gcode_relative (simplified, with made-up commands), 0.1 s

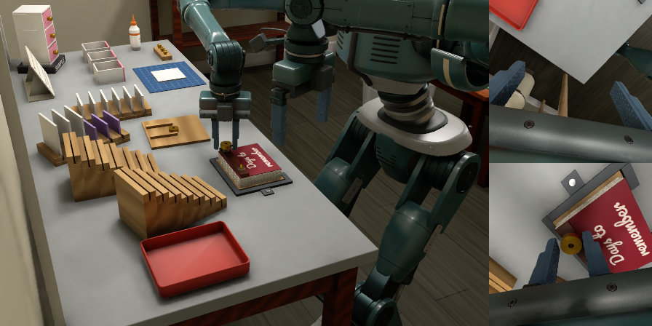R 390 -142 861, 1 -1 -100, -81 59 -1, 31. L 432 158 1040, 0 1 -100, -98 -22 0, 110. Base. Camera 1005 796 1464, -50 -70 -51, -82 58 0

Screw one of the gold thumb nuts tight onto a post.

G4 P0
